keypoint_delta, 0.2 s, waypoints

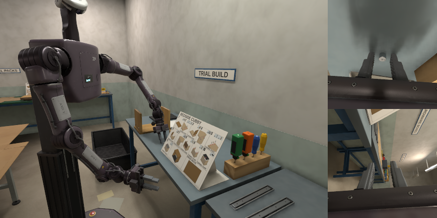R -37 516 651, 93 0 -36, 1 -100 1, 30. L -3 536 1148, 21 93 -31, 82 0 57, 30. Base. Camera 556, 0 24 97, 100 0 0

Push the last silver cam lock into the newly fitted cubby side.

R499500500501499501501499501 L496482506500501500500501500 B500500500
